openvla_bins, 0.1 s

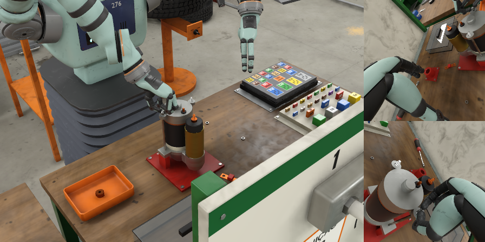R -47 -18 1049, 4 80 60, 91 22 -35, 1, tips 15 28 91, 15 47 92, 6 38 53. L 169 -166 1119, 3 80 60, 3 -60 80, 81, tips 13 10 103, 18 -89 104, 3 -90 105. Base. Camera 795, -3 -80 -60

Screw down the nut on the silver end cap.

128 128 127 130 161 152 0 128 128 128 128 128 128 128 128 128 128 128 128 128 128 128 255 128 128 128 128 128 128 128 128 128 128 128 128
